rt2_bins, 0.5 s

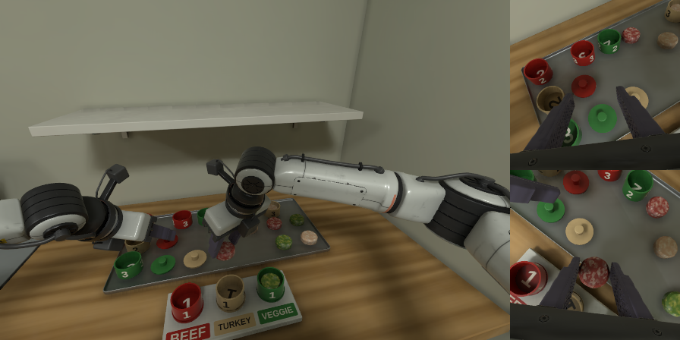R 565 -48 90, 39 21 -90, 49 -87 0, 48. L 627 109 105, 63 -28 -73, -40 -92 0, 68. Base. Camera 159 -22 466, 88 -22 -41, -24 -97 0

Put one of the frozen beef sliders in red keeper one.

0 97 179 134 127 128 154 168 209 166 113 123 114 152 120 128 128 128
